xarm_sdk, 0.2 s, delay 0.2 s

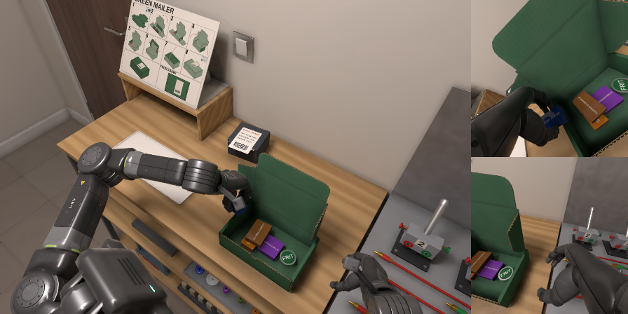R 553 -237 941, -1 50 -87, 100 -4 -4, 52, tips 15 13 124, 24 81 125, 6 80 125, -10 40 66, -21 39 60. L 554 88 935, 0 0 -100, -100 5 0, 31, tips 14 -23 124, 24 -69 125, 6 -69 125, -10 -43 56, -22 -42 51. Base. Camera 142 -248 1686, 53 44 -73, 63 -77 0
right.set_servo_cartesian([553.5, -236.6, 940.8, -177.5, -29.9, 86.3])
right.set_gripper_position(463)
right.move_thumb(15.0, 13.3, 124.4)
right.move_index(24.1, 80.9, 125.1)
right.move_middle(6.0, 80.4, 125.2)
right.move_ring(-10.0, 40.5, 66.2)
right.move_little(-21.3, 38.8, 59.7)
left.set_servo_cartesian([554.4, 87.8, 934.9, 179.8, 0.1, -92.9])
left.set_gripper_position(270)
left.move_thumb(14.5, -23.4, 124.2)
left.move_index(23.9, -69.0, 124.9)
left.move_middle(5.9, -68.8, 124.9)
left.move_ring(-10.0, -42.5, 55.9)
left.move_little(-21.9, -41.7, 50.6)
base.move(0.0, 0.0, 0.0)

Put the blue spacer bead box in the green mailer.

right.set_servo_cartesian([553.4, -236.5, 941.0, -177.5, -29.9, 86.3])
right.set_gripper_position(466)
right.move_thumb(14.9, 13.3, 124.4)
right.move_index(24.1, 81.0, 125.1)
right.move_middle(6.9, 80.3, 125.1)
right.move_ring(-9.8, 40.5, 66.2)
right.move_little(-20.6, 38.9, 59.2)
left.set_servo_cartesian([559.0, -19.5, 933.0, 180.2, 0.3, -88.5])
left.set_gripper_position(142)
left.move_thumb(16.0, -45.4, 118.2)
left.move_index(22.6, -57.7, 122.1)
left.move_middle(5.5, -57.4, 120.9)
left.move_ring(-10.5, -42.0, 56.4)
left.move_little(-21.5, -41.7, 50.4)
